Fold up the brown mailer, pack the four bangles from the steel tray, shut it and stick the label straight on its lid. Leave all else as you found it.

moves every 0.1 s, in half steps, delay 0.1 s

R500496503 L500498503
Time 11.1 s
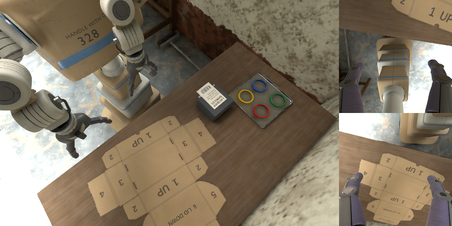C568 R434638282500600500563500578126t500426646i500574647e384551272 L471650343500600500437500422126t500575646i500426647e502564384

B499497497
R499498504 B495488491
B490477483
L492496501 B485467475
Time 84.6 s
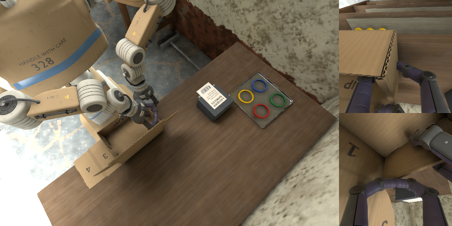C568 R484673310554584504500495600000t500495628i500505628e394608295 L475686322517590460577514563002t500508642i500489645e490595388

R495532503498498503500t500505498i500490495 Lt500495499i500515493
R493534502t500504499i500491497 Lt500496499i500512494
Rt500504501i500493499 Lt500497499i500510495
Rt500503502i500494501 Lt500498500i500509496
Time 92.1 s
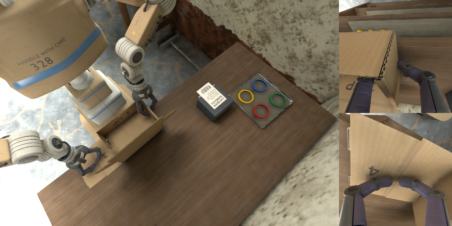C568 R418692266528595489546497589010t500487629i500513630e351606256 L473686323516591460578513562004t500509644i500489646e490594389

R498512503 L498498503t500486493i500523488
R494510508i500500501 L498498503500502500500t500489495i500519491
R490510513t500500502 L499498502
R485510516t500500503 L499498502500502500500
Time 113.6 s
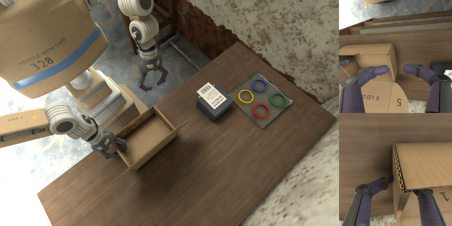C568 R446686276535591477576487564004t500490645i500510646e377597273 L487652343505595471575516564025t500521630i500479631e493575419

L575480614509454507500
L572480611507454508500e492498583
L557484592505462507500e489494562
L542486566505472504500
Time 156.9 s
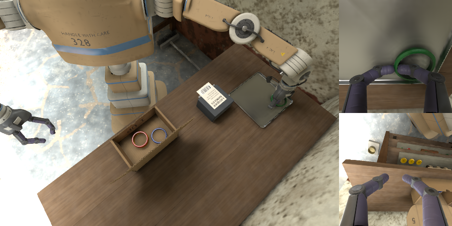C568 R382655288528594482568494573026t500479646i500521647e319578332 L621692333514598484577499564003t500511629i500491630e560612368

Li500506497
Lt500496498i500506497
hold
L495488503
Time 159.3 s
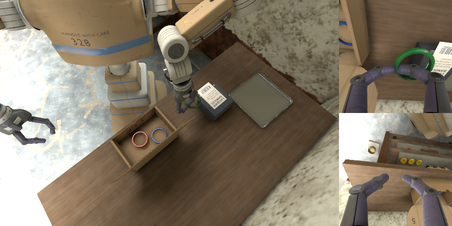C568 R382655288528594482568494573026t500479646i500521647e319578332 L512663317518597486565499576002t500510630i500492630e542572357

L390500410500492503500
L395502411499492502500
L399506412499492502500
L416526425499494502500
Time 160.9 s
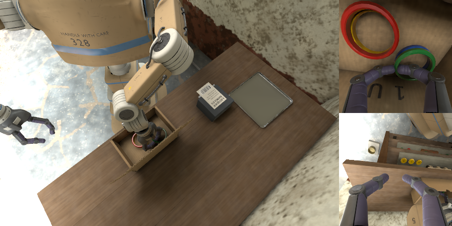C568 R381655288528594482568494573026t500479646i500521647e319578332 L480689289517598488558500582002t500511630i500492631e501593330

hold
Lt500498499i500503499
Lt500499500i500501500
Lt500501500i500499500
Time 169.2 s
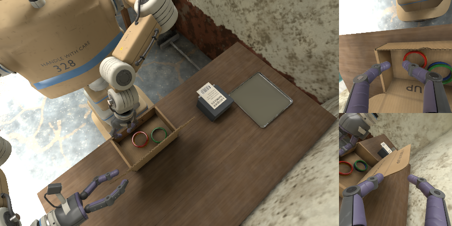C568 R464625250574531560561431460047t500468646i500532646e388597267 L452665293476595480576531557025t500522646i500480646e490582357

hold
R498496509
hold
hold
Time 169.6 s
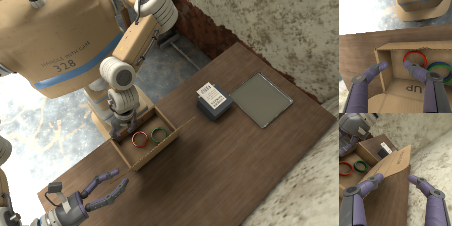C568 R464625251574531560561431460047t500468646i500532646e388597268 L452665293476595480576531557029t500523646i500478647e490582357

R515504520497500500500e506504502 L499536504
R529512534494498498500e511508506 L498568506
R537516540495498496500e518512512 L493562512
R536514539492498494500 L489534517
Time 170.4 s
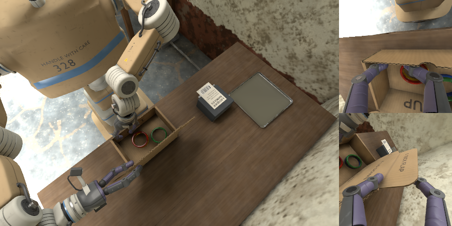C568 R472629259574532559552418478047t500468646i500532646e392599270 L451676295476595480576531557029t500523646i500478647e491589355

R493508531473492479500e469520475
R492500527480496487500e443544459
R490490513482498488500e435556456
R486488504482500488500
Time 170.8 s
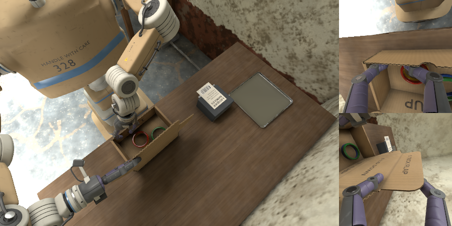C568 R472630262576532556541409496048t500467646i500533646e386603266 L451676295476595480576531557030t500523646i500477647e491589355

R490492510483502489500
R492494514485502490500
R490494515480500487500 Li500500499
R487496520468500479500
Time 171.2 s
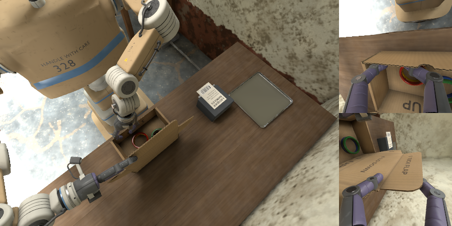C568 R470629262579532552534406506048t500467646i500532646e377615261 L451676295476595480576531557030t500523646i500477647e492589355

R483500525457502473500e439566493
R480502528450504473500e433560495
R481502531447504473500i500500501e439550500
R485502529447504473500 Li500501500
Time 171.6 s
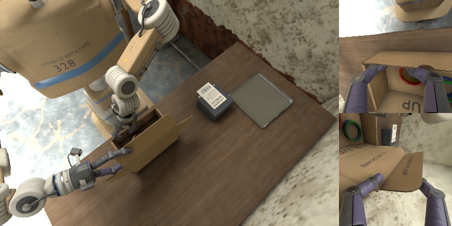C568 R466630266587532538518409537047t500468646i500532646e362630260 L451676295476595480576531557030t500523646i500477646e492589355

R487506526447502476500
R488508521445504479500
R489510517443502482500
R493514515444496484500t500497500i500502500
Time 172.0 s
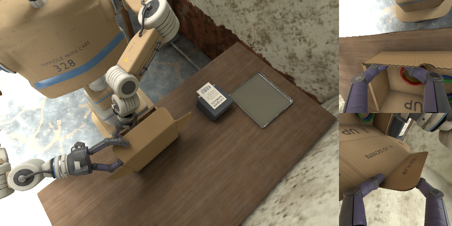C568 R464632270592531524507427568043t500470646i500530647e354637262 L451676295476595480576531557029t500523646i500478646e492589355

R496524515447492486500
R499538514456494491500t500495501i500503500
R498554512471500495500t500494501 Li500499501
R502560507503510502500t500494501i500502500
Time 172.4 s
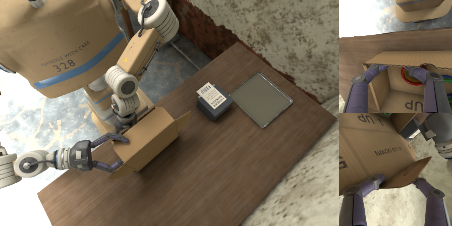C568 R463638271594530517500450587046t500470645i500532647e350642264 L451676295476595480576531557029t500523646i500478646e492589355

R503560505528516507500t500494501 Li500498501
R505546504533516506500t500495501
R503532502526512506500t500502500i500496500
R503516502515506504500t500507499i500490499 Li500498500
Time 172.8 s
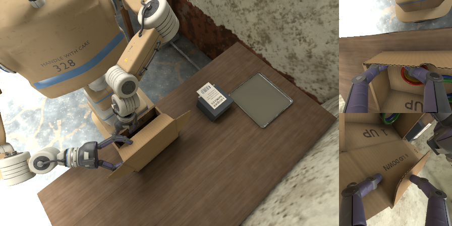C568 R463647271594530513510435576054t500465646i500536646e348649268 L451676295476595480576531557029t500523646i500478647e492589355

hold
Rt500505499
Rt500497501i500498500 Li500498500
Ri500498500
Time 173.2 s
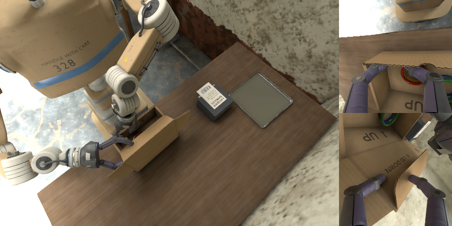C568 R463648271594530513511434574045t500472645i500534647e348649268 L451676295476595480576531557029t500523646i500478647e492589355

R500496503496496502500i500497500
R500474503477488500500t500498500 Li500497501
R502454501466482498500i500495500
R507442498473482499500
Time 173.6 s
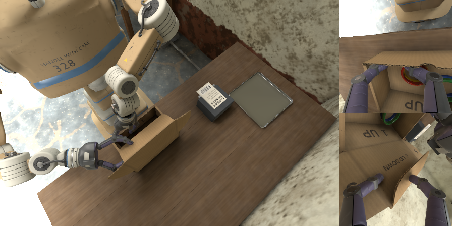C568 R463643271594532515505444583049t500467646i500534647e349645266 L451676295476595480576531557030t500523646i500477647e492589355

R509442492495488503500i500495500 L500490503i500498500
R511446486523498510500 L503466500
R507454485544506515500 L514438501497504498500
R493464489556514516500 L540414514491516495500i500501500e520438536
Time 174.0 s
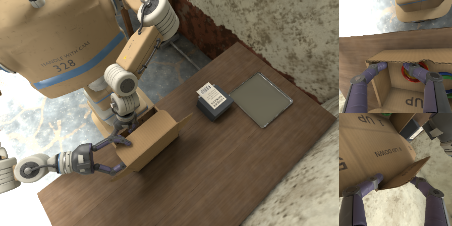C568 R465634269592534521504440580046t500467646i500530647e354638262 L451672294476595480576531557032t500523646i500475647e491588356

R475470493554518515500i500501500 L568410534485530493500i500502500
R452470490540514511500i500502500 L592424555481544492500
R437470483518502507500i500503500 L606440569477554490500
R439480480487482500500 L609452575476556488500
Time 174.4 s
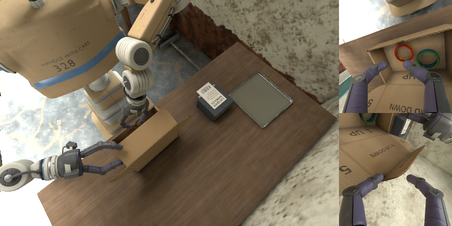C568 R458628266591535524517418555046t500467646i500530647e353634260 L466656302475594475588532534030t500523646i500477647e501576368

R448492479463466496500e465450483 L611454573474558487500
R461500479451458494500e477438481 L611454573474558487500
R469504481450458496500e490432484 L609454569474556487500e533484603
R474506484450458496500e497428488 L609456562474556487500
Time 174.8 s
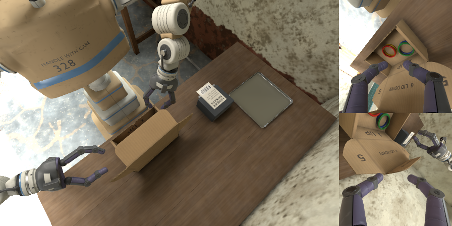C568 R448628261585540535500435576048t500467646i500532647e345625257 L489647316472590468596526490030t500523646i500477647e515571391

R475506483450458496500e506426489 L606456541474558484500e516500557
R477508481448458494500e513424493 L598464502471560482500e507508511
R482508481448458497500e521422496 L587474462471560479500e498514460
R485508478447458499500e530414501 L581480437467560477500
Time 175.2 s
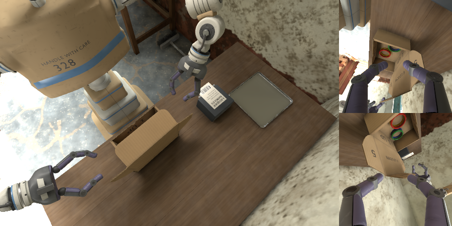C568 R443630258575551542473465590048t500467646i500532647e345611255 L510639320467586462585510448030t500523646i500477647e519570405

R490510474449460503500e542410508 L564492433471552479500
R499512469448462510500e566404517 L532516444480534487500
R510516465446464516500e589402530 L503532461489516494500
R526524464448468520500 L492524481
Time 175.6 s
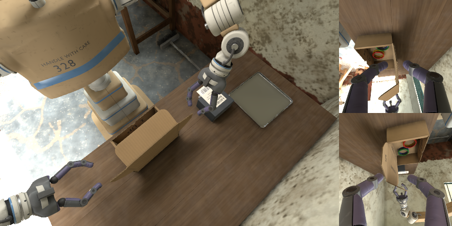C568 R442633251561569540448496586048t500467646i500532647e353593256 L520640307463584459565491424030t500523646i500477647e516574391

R534532471455476518500 L495508496497500498500
R530536491473486512500
R519534505488494506500
R508522509496500502500
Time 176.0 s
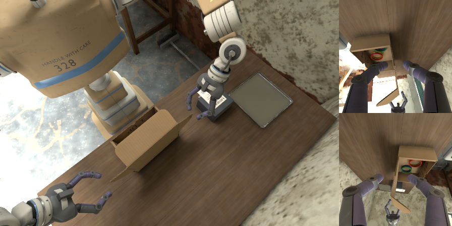C568 R448640246548583529436510576048t500467646i500532647e370582263 L520642306464583458564489424030t500523646i500477647e517576390

hold
hold
hold
hold
hold
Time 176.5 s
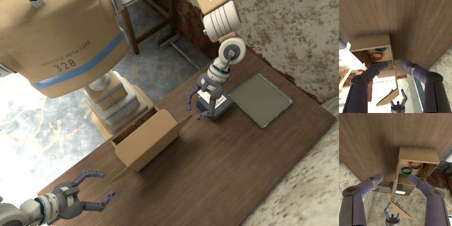C568 R449642246547583528436511576048t500467646i500532647e371584263 L520642306464583458564489424030t500523646i500477647e517576390

R496500502
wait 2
R498498503 L498498503
hold
Rt500502500i500497500 Lt500497500i500503500
R501506508505506504500t500505500i500495500 L492508501t500494500i500506500
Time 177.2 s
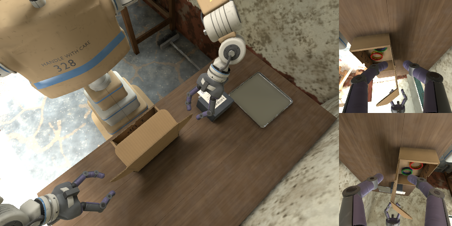C568 R449642246547583528436511576048t500467646i500532647e371584263 L520642306464583458564489424030t500523646i500477647e517576390

R506516518511514506500t500505500i500495500 L484520500500498500500
R515528522511514506500t500505500i500494500 L481532495t500494500i500506500
R518534522t500505500i500494500 L482534491t500495500i500506500
R515532517t500505500i500495500 L484528488t500495500i500506500
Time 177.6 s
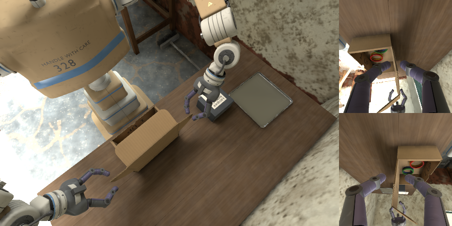C568 R452647249546583530442504581034t500474646i500525647e373587262 L517648304464583458565489425014t500515646i500485647e518578389

R510524513t500505500i500494500 L487520490t500494500i500506500
R505512509t500505500i500494500 L491510495t500494500i500506500
Rt500505500i500494500 Lt500494500i500506500
Rt500505500i500494500 Lt500495500i500506500
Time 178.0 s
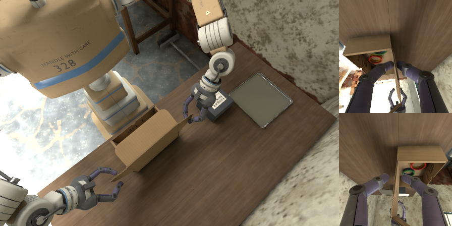C568 R454651250547583530441504581021t500481646i500518647e374590262 L515651303464583458565489425001t500508647i500491647e518580388

Rt500505500i500494500 Lt500495497i500508496
Rt500505500i500494500 L499498502t500489494i500517491
Rt500505500i500494500 Lt500484490i500525485
R498498503t500505500i500494500 Lt500484491
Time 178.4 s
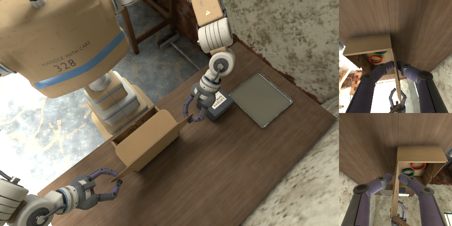C568 R454651250547583530441504581008t500487646i500511647e374590262 L515651303464583458565489425000t500507646i500493646e518580388

Rt500505500i500494500 Lt500483491i500524486
Rt500505500i500494500
Rt500503500i500498499
Rt500505497i500491495
Rt500511494i500482490
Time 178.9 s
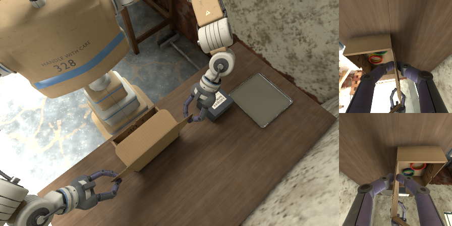C568 R454651250547583530441504581000t500491647i500508648e374590262 L515651303464583458565490425000t500507645i500493646e518580388

R495498506503506502500t500517491i500474485 L496496505503492502500
R493498509508516506500 L491496508507482508500
R489496517515528510500 L484496513512470514500
R487496523523538513500 L479496517517458521500
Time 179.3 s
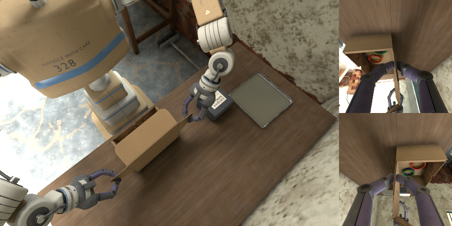C568 R453651251546584529447499585000t500492646i500506646e372591261 L515651303465583457571494430000t500507645i500493646e519581389

R489496527526546516500 L476496517518452525500
R492498529526546516500 L473496514520450526500
R495498532526546516500 L470496509522450527500
R498496532528546517500e497506498 L467496507522450527500
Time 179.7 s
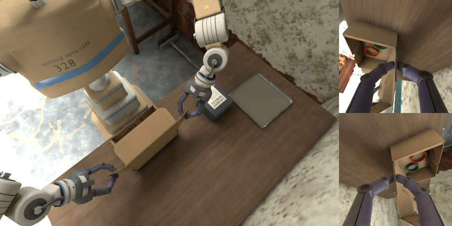C568 R451651255547583529477480595000t500492646i500506646e368594259 L511651307465583457589516458000t500507645i500493646e521582393

R501498531528546517500e502500501 L466496504520450526500
R503498531528546517500e504502501 L466496501520450526500
R506500531528546517500e507506501 L467496497520450526500
R508500529528546517500e512508502 L467498494522450527500
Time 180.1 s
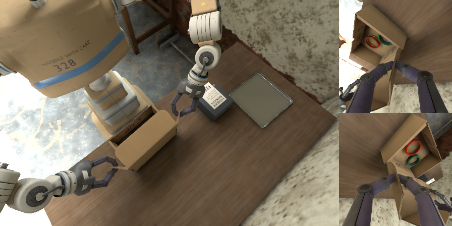C568 R451650260547584529508464593000t500493645i500506647e367594259 L506651308466584457594533490000t500506645i500493646e522584394

R510500529528546517500e513506503 L468498492522450527500
R512500527528546517500e516508502 L470498489522450527500
R513502526528546517500e518500507 L472498488520450526500t500485493i500526485
R517500524528546517500t500513494 L472498483520450526500
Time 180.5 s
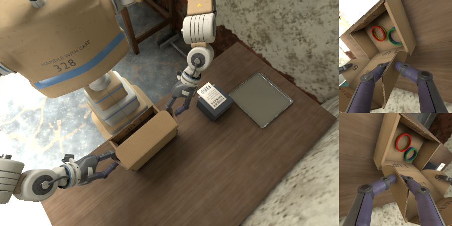C568 R454650265547583529545449574000t500494645i500507647e369595259 L500650306465584457580550533000t500505644i500492647e522586392

R518502522526546518500 L472500483520450529500
R519502521526546516500 L477500481519450528500
R507510521513532506500 L478506493509466515500
R491518524498512493500 L478516508494486498500t500487494
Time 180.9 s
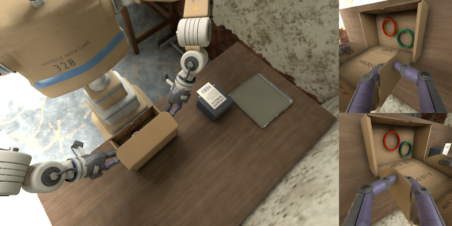C568 R457650268547584528568445549000t500494644i500508647e372595260 L496650303466583457557555561000t500505644i500491647e521588389

R481524523484500485500 L479524519481500485500
R481528521479496478500 L481526521477504481500
R482528519477494477500t500511495i500472484 L485528519475506480500
R483530518477494477500 L485530516475506480500
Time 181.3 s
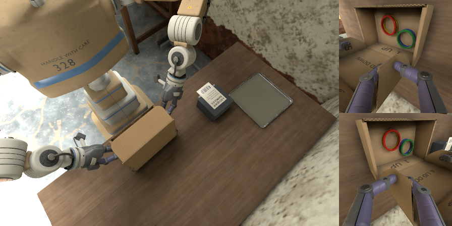C568 R455654272557581516564444552000t500495644i500508647e361603256 L493654305477581446560556557000t500504644i500491647e525593396

R485530516476494478500 L488530516476506478500
R486532514473492479500 L490530515476508478500e510528526
R487532513473490479500 L492532514477508477500e510532523
R487532510474490482500e464546500 L493532512477508477500t500489495i500529483e510536523
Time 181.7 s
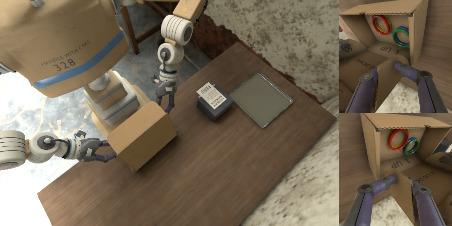C568 R452659274568573504554447565000t500495644i500508647e352610255 L491659308487573433572553545000t500504644i500491647e527598402

R489530507474492482500 L493530512477510477500
R491532505474492482500 L496534512479510475500
R493528505477492484500 L495528509482508478500
R493524505482494488500i500471483 L497524508487506484500
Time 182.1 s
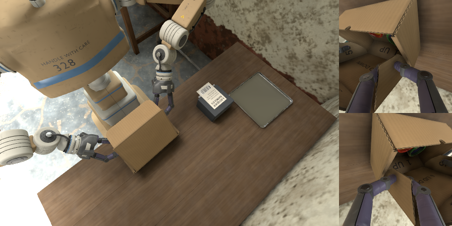C568 R450665275577564495544454577000t500494644i500508647e346619256 L491664310496564423583545533000t500504644i500491647e529606406

R496514502489496494500 L499516504492504491500
hold
L499504502
R500502503501498498500
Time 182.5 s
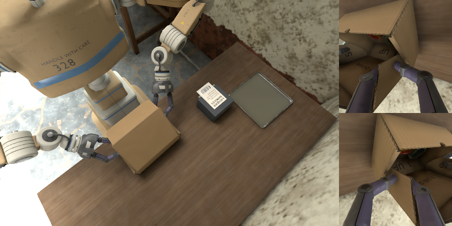C568 R450667275579561492541458581000t500494644i500508647e344622257 L491667310499560420586542530000t500504644i500491647e529609408

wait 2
Rt500510496i500471482 Lt500490496i500527484
Lt500496498i500513494
Lt500501500i500499500
Lt500503500i500498500
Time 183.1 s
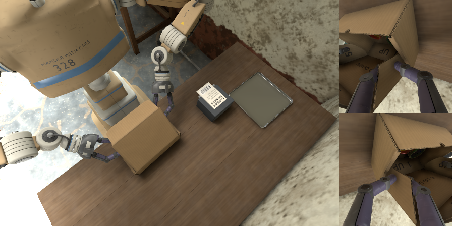C568 R450667275580560492540458581000t500494644i500508647e343622257 L491667310499560420586542530000t500505644i500489648e529610408

L497500500t500504500i500496499
Lt500515501i500489499
Lt500528501i500479499
Lt500529501i500483500
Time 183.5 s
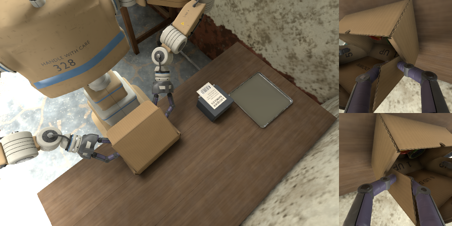C568 R450667275580560492540458581000t500494644i500508647e343622257 L490667310498560420586542530017t500516645i500482647e529610408

Lt500513501i500490500
Lt500500501
hold
Lt500497500
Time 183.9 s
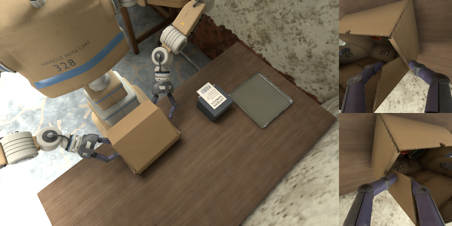C568 R450667275580560492540458581000t500494644i500508647e343622257 L490667310498560420586542529048t500533646i500469647e529610408

Rt500510496i500470481
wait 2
L497500510500504503500
L495502522501512506500
L493500541501526508500
L492492558503540510500
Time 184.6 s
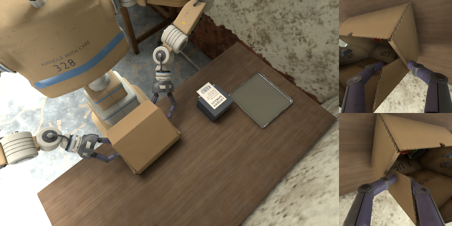C568 R450667275580560492540458581000t500494644i500508647e343622257 L490668312494560421586544527047t500532646i500469647e529610411

L497460562501554498500
L503426554501564486500
L503402528504566473500
L496394499509564463500e496410451
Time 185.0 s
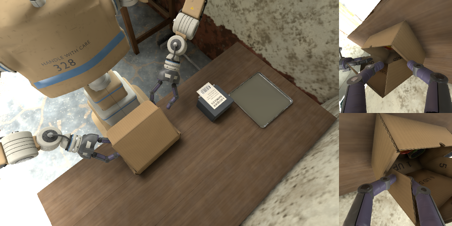C568 R450667275580560492540458581000t500494644i500508647e343622257 L489661323468562428591542497047t500532646i500469647e529606425

L484398469515560458500
L472408449519558454500
Rt500509497i500469480 L452436431523554452500
L434468419526552452500
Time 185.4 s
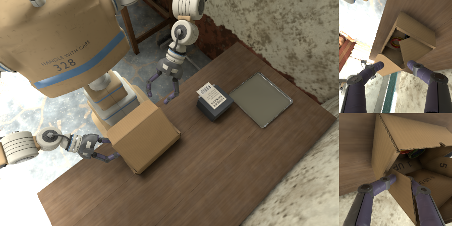C568 R450667275580560492540458581000t500494644i500508647e343622257 L486640318462579453588516456047t500532646i500469647e523581402

L422494412529548451500
L421504414529546454500e332432325
L436516433518536461500
L460530458507524469500
